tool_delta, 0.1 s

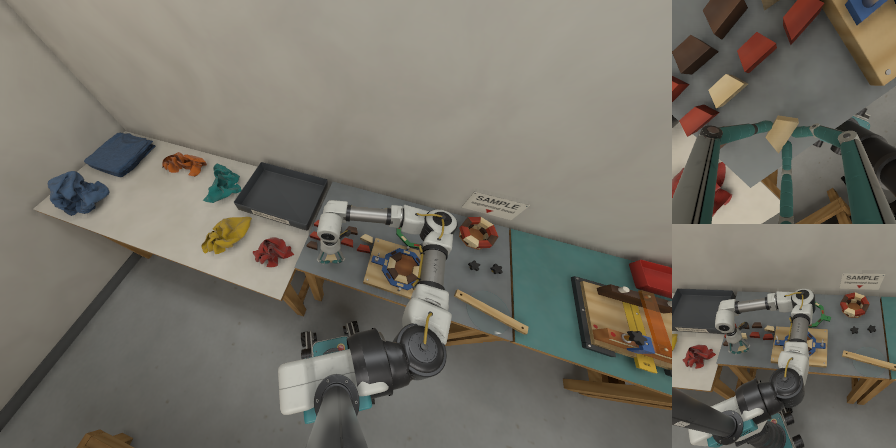R -23 984 382, 0 100 0, 4 0 -100, 26, tips 0 -25 200, 10 13 197, -12 12 197. Base. Camera 1045, 0 87 50, 100 0 0

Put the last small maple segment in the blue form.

R569501435500500438485t500517495i497486497m504488497 B500500500
